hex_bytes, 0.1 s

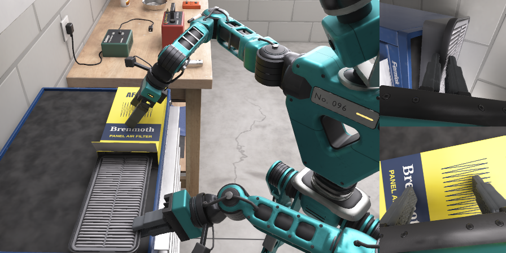R -161 621 891, -56 83 1, 2 0 100, 94. L -100 641 498, -92 39 1, -39 -92 5, 14. Camera 698, 0 60 80, 100 0 0

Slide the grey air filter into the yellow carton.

8008008008008008000007F88057FD7FC7E17AAFFA
